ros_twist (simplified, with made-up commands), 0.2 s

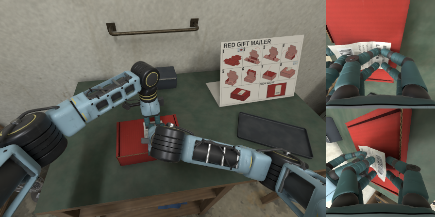R 428 -26 105, 57 9 -82, -82 12 -56, 22, tips 19 -19 131, 19 19 130, -19 17 131, -19 -18 131. L 509 -23 89, -8 -5 -100, 100 3 -8, 1, tips 19 8 128, 19 -10 130, -19 -10 130, -19 9 129. Base. Camera 131 -11 596, 66 -9 -75, -14 -99 0

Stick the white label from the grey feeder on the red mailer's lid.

right_twist: {linear: {x: 0.000, y: 0.000, z: 0.000}, angular: {x: 0.00, y: 0.00, z: 0.00}}
right_gripper: {position: 0.027}
right_thumb: {thumb_x: 0.000, thumb_y: 0.007, thumb_z: 0.001}
right_index: {index_x: 0.000, index_y: -0.005, index_z: 0.004}
right_middle: {middle_x: 0.000, middle_y: 0.016, middle_z: -0.003}
right_ring: {ring_x: 0.000, ring_y: 0.000, ring_z: 0.000}
left_twist: {linear: {x: -0.002, y: 0.000, z: 0.001}, angular: {x: 0.00, y: 0.00, z: 0.00}}
left_gripper: {position: 0.015}
left_thumb: {thumb_x: 0.000, thumb_y: 0.012, thumb_z: 0.008}
left_index: {index_x: 0.000, index_y: 0.000, index_z: 0.000}
left_middle: {middle_x: 0.000, middle_y: 0.000, middle_z: 0.000}
left_ring: {ring_x: 0.000, ring_y: 0.000, ring_z: 0.000}
cmd_vel: {linear: {x: 0.000, y: 0.000}, angular: {z: 0.00}}
